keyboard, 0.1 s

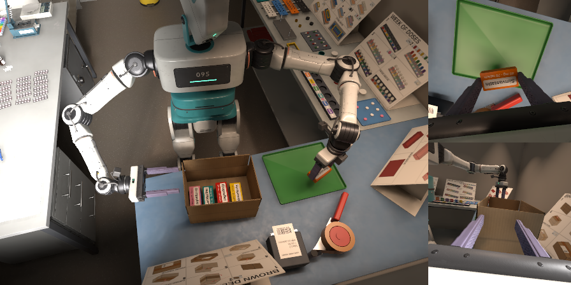R -156 924 428, 100 0 9, 9 1 -100, 76. L 406 957 481, 0 100 0, 82 0 57, 87. Base. Camera 1086, -1 84 54, 100 1 0

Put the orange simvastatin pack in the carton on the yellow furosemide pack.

L> a24 r15 s4 q5 x2
